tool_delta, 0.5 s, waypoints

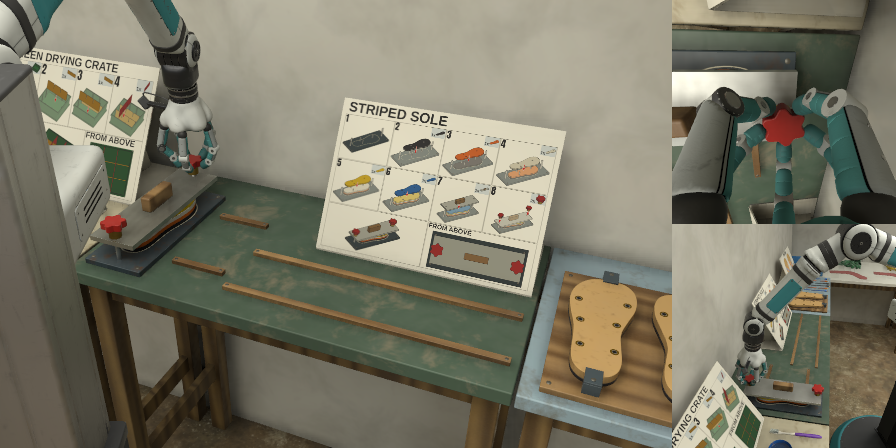R -300 667 1355, 0 99 12, 96 -3 26, 40, tips 0 -27 146, 26 -9 146, 17 23 146, -16 22 146, -26 -9 146. Base. Camera 767, 1 52 85, 100 -1 0

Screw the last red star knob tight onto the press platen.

R499500500500500503503t500499500i502499500m500501500r499502499l498500500 B500500500
